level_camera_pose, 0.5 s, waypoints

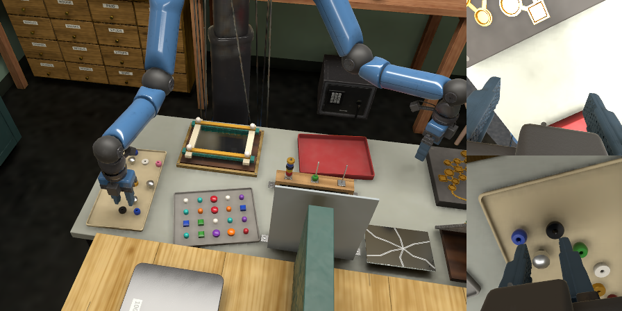R -329 1014 758, 0 100 1, -99 0 16, 33. L 627 941 911, 0 100 0, -71 0 -71, 94. Base. Camera 1078, 0 73 68, 100 0 0
R418754440500600501401500516033 L657735478500600500429500429094 B500500500

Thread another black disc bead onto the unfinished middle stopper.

R414756439500600500401500516033
